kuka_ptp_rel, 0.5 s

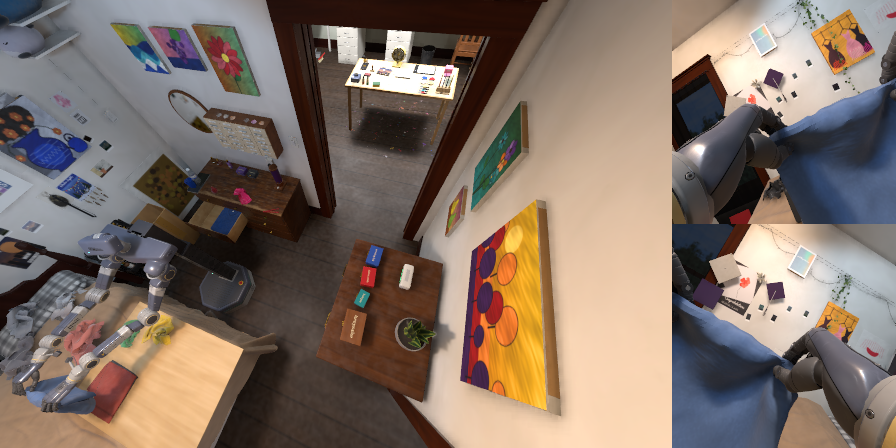R joints 5 72 -28 41 20 -18 14, 859 -111 428, 78 22 -59, 60 2 80, 1, tips 21 44 122, 16 61 126, 4 58 124, -12 53 121, -28 54 109. L joints -4 70 -11 41 2 -19 15, 857 78 430, 78 -20 -59, -60 0 -80, 1, tips 19 -43 122, 24 -61 126, 4 -58 126, -13 -53 121, -27 -54 109. Torso joints 604. Base. Camera 91 1491 1782, -43 -22 -88, -32 95 -8

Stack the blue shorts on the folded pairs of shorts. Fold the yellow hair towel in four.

R: PTP_REL {A1 -0.97, A2 3.50, A3 -2.21, A4 -7.68, A5 4.57, A6 5.25, A7 -2.53}
R: GRIP(0.0)
L: PTP_REL {A1 -0.48, A2 3.70, A3 -0.17, A4 -7.76, A5 0.31, A6 4.85, A7 -0.12}
L: GRIP(0.0)
L: SET_index({index_x -0.3, index_y -1.2, index_z 0.8})
